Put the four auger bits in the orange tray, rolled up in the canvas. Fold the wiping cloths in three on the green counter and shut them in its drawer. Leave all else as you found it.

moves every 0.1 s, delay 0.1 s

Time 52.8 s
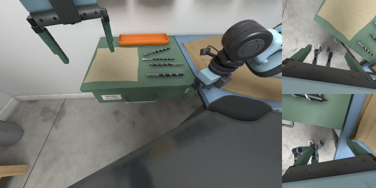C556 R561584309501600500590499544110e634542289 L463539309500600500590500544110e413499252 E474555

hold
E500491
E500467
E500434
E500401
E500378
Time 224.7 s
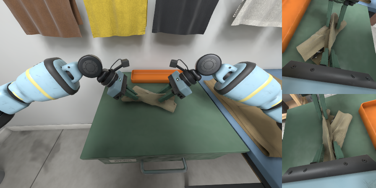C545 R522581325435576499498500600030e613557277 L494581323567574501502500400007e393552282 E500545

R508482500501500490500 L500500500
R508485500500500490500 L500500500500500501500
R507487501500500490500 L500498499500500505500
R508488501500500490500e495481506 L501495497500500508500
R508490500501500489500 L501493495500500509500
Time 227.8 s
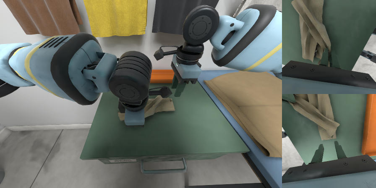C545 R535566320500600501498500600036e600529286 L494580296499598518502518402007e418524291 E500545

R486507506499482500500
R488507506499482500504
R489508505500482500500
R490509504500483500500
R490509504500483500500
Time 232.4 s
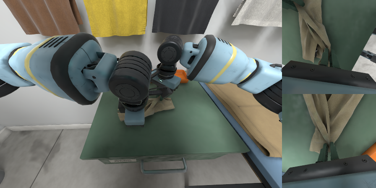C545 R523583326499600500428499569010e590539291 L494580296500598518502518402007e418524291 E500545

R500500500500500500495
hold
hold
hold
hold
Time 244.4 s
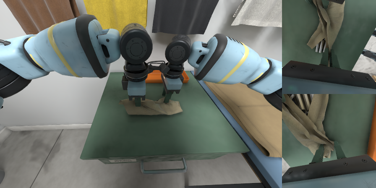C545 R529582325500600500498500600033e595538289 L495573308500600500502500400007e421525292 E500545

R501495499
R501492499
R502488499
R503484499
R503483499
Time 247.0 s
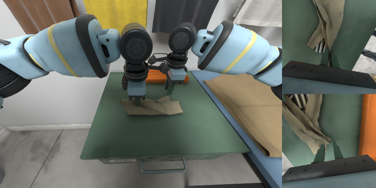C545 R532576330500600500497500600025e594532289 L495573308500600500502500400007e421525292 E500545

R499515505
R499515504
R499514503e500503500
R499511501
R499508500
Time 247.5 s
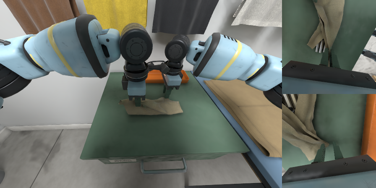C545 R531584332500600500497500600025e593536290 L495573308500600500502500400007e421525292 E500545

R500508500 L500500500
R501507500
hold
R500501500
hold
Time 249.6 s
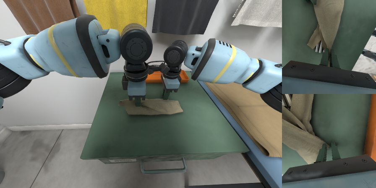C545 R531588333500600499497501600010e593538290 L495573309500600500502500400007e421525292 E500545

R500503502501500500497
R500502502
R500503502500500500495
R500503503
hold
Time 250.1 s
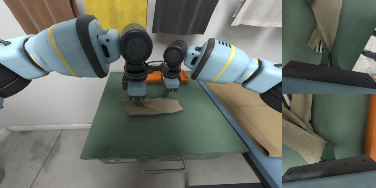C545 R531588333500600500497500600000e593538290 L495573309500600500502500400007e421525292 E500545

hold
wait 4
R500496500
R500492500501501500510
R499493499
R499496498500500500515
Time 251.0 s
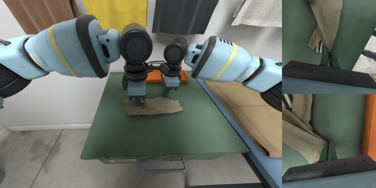C545 R531586334500600500498500600010e593537290 L495573308500600500502500400007e421525292 E500545

R498498497
R497499497500500500510
R496500497
hold
R499502499
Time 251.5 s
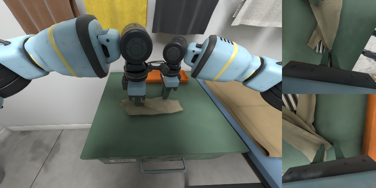C545 R530585332500600500498500600029e593537290 L495573309500600500502500400007e421525292 E500545

R500504500
R500506500
R500507500
R500505500
hold
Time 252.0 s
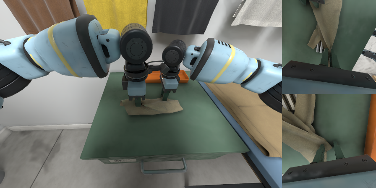C545 R530588332500600500498500600029e593538290 L495573309500600500502500400007e421525292 E500545

hold
hold
R500501500
R500502500
R500503500
hold
hold
R500503500
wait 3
R500503500500500500495
R500503499
R500503499500500500493
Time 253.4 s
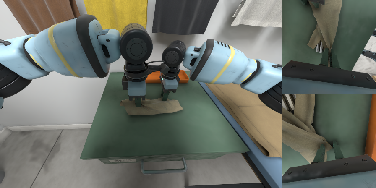C545 R529588332500600500498500600025e593538290 L495573309500600500502500400007e421525292 E500545

R500503499
R501504499501500500493
R501503499
R501503499500500500496
hold
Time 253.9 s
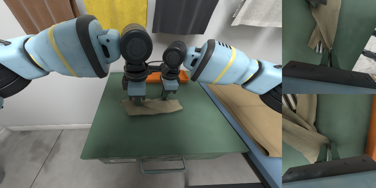C545 R529588331499600500498500600010e593538290 L496573309500600500502500400007e421525292 E500545

R501504499500500499497
hold
R501503499500500499495
R501503498500500500500
hold
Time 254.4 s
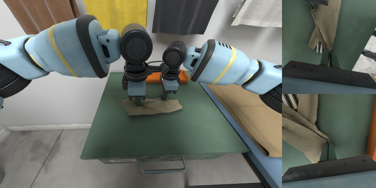C545 R529588330500600500498500600002e593538290 L496573309500600500502500400007e421525292 E500545

hold
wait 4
R501498499 L501500500
R502493498500500499500
R503488497 L501499500
R503486495 L501498499
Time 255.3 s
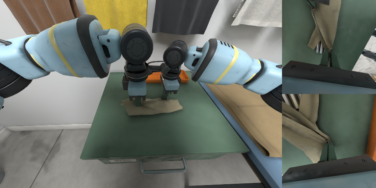C545 R530586330500600500498500600002e594537289 L496573308500600500502500400007e421525292 E500545

R503485495 L502499499
R504485494 L502499499499500500500
R505483492 L502498499
R505481489500500499500 L501497497
R507480486 L501497496
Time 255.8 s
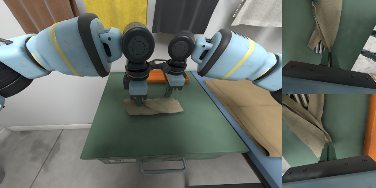C545 R532579327500600500498500600002e596534288 L497573308500600499502499400007e422525292 E500545

R508481484 L501496495
R508484482e513490492 L502496494
R508489480 L501497493
R507495478501500500500 L501500492502500500500
R507500476503500500500 L501502491503500500500
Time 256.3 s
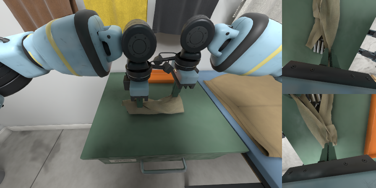C545 R536570316501600501498499600002e604530284 L497571305500600500502500400007e422524292 E500545

R506503474504500500500 L502502489504500500500
R506504472503500500500 L502503487504500500500
R506505472503500500500 L501505487504500500500
R505506474504500500500e512499491 L501506488504500500500
R503509476504500500500e512500492 L500507488504500500500
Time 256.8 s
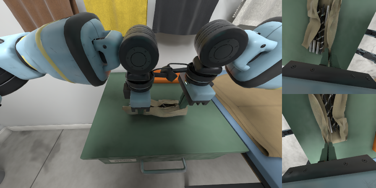C545 R539572302500600508498492600002e611530279 L498573299500600508502508400007e421523292 E500545

R502512478505500500500e509503494 L500509488504500500500
R502516479505500500500e508506495 L500512489505500500500
R501518480505500501500e507505495 L501514489505500500500
R501518483505500500500e506506497 L500515489505500501500
R501517486505500500500 L500514490505500501500
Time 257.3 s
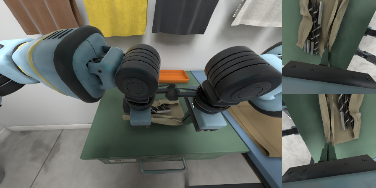C545 R540579290500599517498483599002e615532276 L498579293500599516502516401007e422524292 E500545

R501515489503500500500 L500512493503500500500
R501513492 L500511494
R500510495 L500509496
R500508496 L500509496
R500505497 L500506497
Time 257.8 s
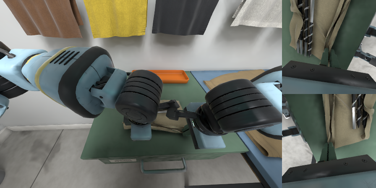C545 R540586286500598521498479598002e616536276 L498585290499598520502520402007e423526292 E500545

hold
R500500500
hold
L500500500500500500503
hold
L499499500501500500513
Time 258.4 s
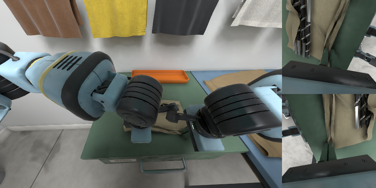C545 R540587285500598520498480598002e616537276 L499586289499598520502520402007e424527293 E500545

L499499501
L500499502500500500510
L500499501
L499498501
L498494502498500500500
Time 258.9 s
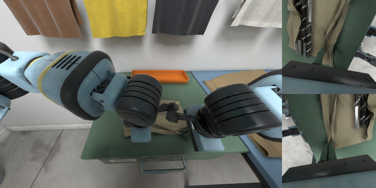C545 R540587285500598520498480598002e616537276 L498586289499598521502521402030e423527293 E500545

L497490502497500500500
L494486502496500500500
Re501500500 L492483503495500500500e489491496
L491482504495499500500
L490483503495500500500
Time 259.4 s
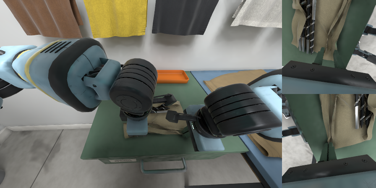C545 R540587285500598520498480598002e616537276 L496580290499599515502515401030e420524291 E500545

L487487503495500500500
L484489505496500500500
L481491506496500500500
L479492505495500500500
L477493505495500500500
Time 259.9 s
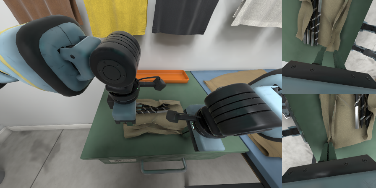C545 R540587285500598520498480598002e616537276 L487572293500600505502505400030e409523288 E500545

L476495506496500500500
L484497504
L494499502499500500500
hold
hold
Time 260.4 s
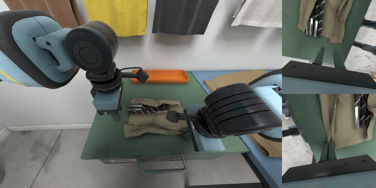C545 R540587285500598520498480598002e616537276 L479570295500600500502500400030e403524286 E500545

L503508499
L505515498
L505518498e505506503
L504516498500500500497e505503502
L504514498500500500497
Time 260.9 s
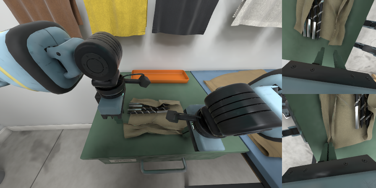C545 R540587285500598520498480598002e616537276 L481575294500600500502500400030e404526287 E500545

L503513498
L502513499
L501511499
L501510499
L501509499
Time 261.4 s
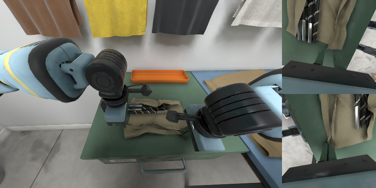C545 R540587285500598520498480598002e616537276 L482583293500600500502500400027e405530288 E500545

L500508500
L500507500
L500507500
L500506499
L500503500
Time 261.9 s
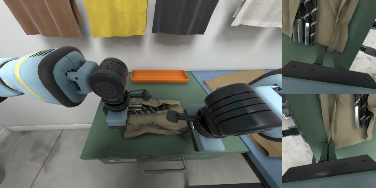C545 R540587285500598520498480598002e616537276 L482587293500600500502500400027e405532288 E500545

hold
hold
hold
L500501500
L500502500
L500503500
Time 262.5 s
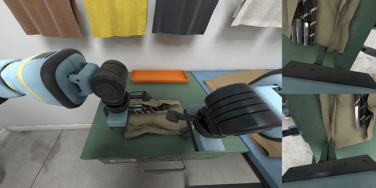C545 R540587285500598520498480598002e616537276 L482588293500600500502500400027e405532289 E500545

L500503500
L500503499
L500503500
L500503500
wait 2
L500503499500500501496
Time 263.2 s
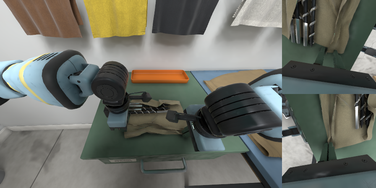C545 R540587285500598520498480598002e616537276 L482589293500600500502500400027e405533289 E500545

hold
L500503499500499500496
hold
L500503499500500500494
hold
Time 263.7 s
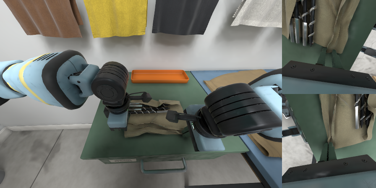C545 R540587285500598520498480598002e616537276 L483589292500600500503500400013e406533289 E500545

hold
hold
L500503499500500500497
hold
L499503499500500501497
hold
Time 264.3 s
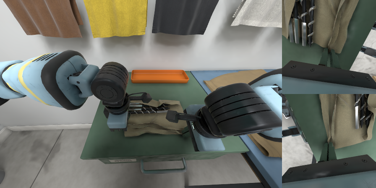C545 R540587285500598520498480598002e616537276 L483589292500600500502500400004e406533289 E500545

L500503500500500500506
L499503500500500500500
hold
L499502500500500501497
hold
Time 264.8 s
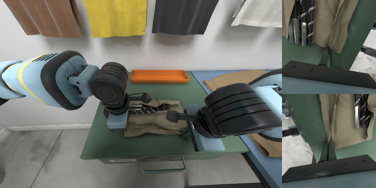C545 R540587285500598520498480598002e616537276 L482589292500600500502500400009e405533289 E500545

L500503500500500500506
hold
hold
L499503499500500501497
hold
hold
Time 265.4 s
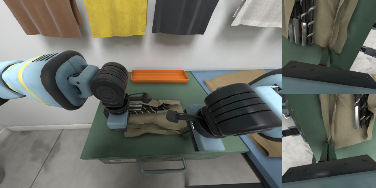C545 R540587285500598520498480598002e616537276 L483589292500600500502500400010e406533289 E500545

hold
hold
hold
hold
hold
L500503499500500500495
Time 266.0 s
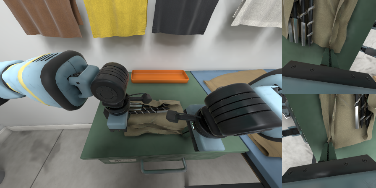C545 R540587285500598520498480598002e616537276 L483589292500600500502500400004e406533289 E500545

hold
hold
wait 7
R500498500 L499498499501500501500
R500496500499500500500 L499493499503500501500
R500494501 L500489499504500500500
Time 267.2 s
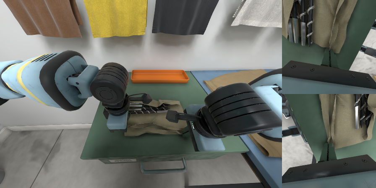C545 R540586285500598520498480598002e616536276 L482588291499600501502501400002e406532289 E500545

R500494501499500501500 L500487499504500500500
R500494501499500501500 L500487500503499500500
R500493501499500500500 L500487500503499500500
R500492502499500500500 L499487500503500500500
R500491503 L499486500503500500500
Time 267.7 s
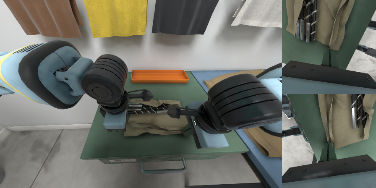C545 R540583285499598518498482598002e616535276 L482582291499600507503507400002e406528288 E500545

R500491503 L499486501503500500500
R500490504 L499486501503500500500
R500490506 L499485501503500500500
R500489507 L499485501503500500500
R500489507 L499486501503500500500
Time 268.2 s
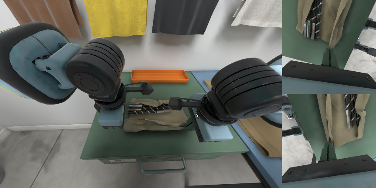C545 R540578288499598518498482598002e616532276 L482573292499599514503514401002e405523287 E500545

R499490507 L499486501503500500500
R499490506 L500486502
R500490507 L500486502e501489497
R500490507 L500486502
R500491507 L500486502
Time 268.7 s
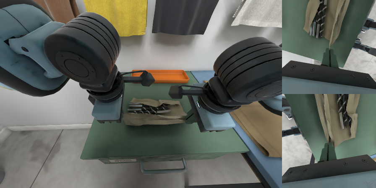C545 R540572292499598518498482598002e615529276 L482565292499599517503517401002e405518285 E500545

R500491508 L500487502
R500491508 L500488502
R500494505 L500492501
hold
hold
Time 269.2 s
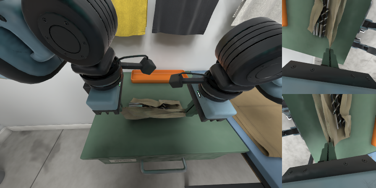C545 R540568295499598518498482598002e614528276 L482560293499599517503517401002e406516285 E500545

hold
hold
R500497506501500499500 L500495505502500500500
R499493512502500499500e498495501 L500490510503500501500
R499492514503500500500e497492500 L500488511503500500500
R499492513503500500500e497495501 L500489511503501500500
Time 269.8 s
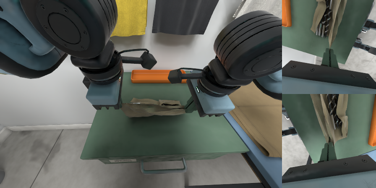C545 R540566299500598520498480598002e613526277 L482556296499598520503520402002e406514284 E500545

R499491512503500500500e499498501 L500489511504500500500
R500492512503500500500e497497501 L500489510504500500500
R500492512503500500500 L500490509504500500500
R499491512503500500500 L500490509504500500500
R499492511503500500500 L500492508503500500500
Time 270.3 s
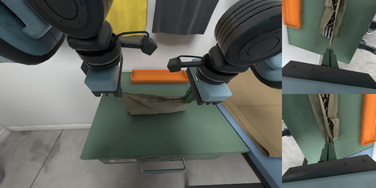C545 R539561305500597525498475597002e612525277 L481551302499597526502526403002e406512284 E500545

R500492511503500500500 L500491509503500500500
R500492510503500500500 L500492508503500500500
R499492510503500500500 L500493508503500500500
R499492510503500500500 L500493508503500500500
R500493510503500500500 L500492508503500500500
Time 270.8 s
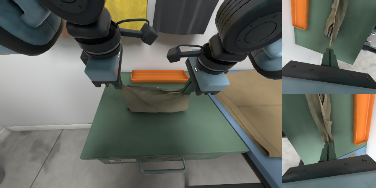C545 R539557311500595530498470595002e611523278 L481547306499595531502531405002e407510283 E500545

R500493510503500500500 L500492507503500500500
R500492509503500500500 L500493506503500500500
R499492509503500500500 L500494507503500500500
R499492509504500500500 L500494507503500500500
R500492509 L499494507503500500500
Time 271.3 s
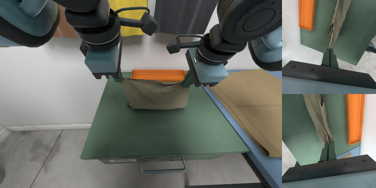C545 R539553316500594535498465594002e610522278 L481543310499594535502535407002e407509283 E500545

R500492508503500500500 L499494506503500500500
R499492508503500501500 L500495506504500500500
R499492508503500501500 L500495505504500500500
R500492508503500500500 L500496505503500500500e500494497
R500493507503500500500 L500496505502500500500e500496498
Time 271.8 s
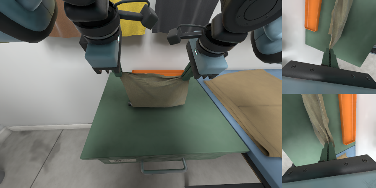C545 R539549320499592540498460592002e609521278 L481541313499591541502541409002e407508282 E500545

R500496504502500500500 L500498503502500500500e500498499
hold
hold
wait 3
R500497502 L500499501
R500493505 L500498502
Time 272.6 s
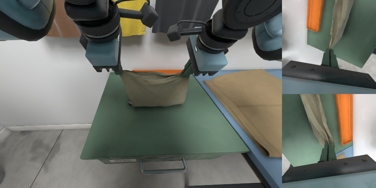C545 R539548322499591542498458591002e609520278 L481540314499590543502543410002e407507282 E500545

R500492506 L500498502
R500492505 L500498502
R500492505 L500498503
R500492506e498493499 L500497503
R500493506 L500498503499500500500
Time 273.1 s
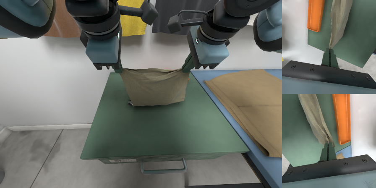C545 R539543325499591542498458591002e607518279 L481539315499590543502543410002e408506282 E500545

R500493505 L500498502
R500493505 L500498502
R500492506501499500500 L500498503
R500492506 L500498503
R500493505 L500499502
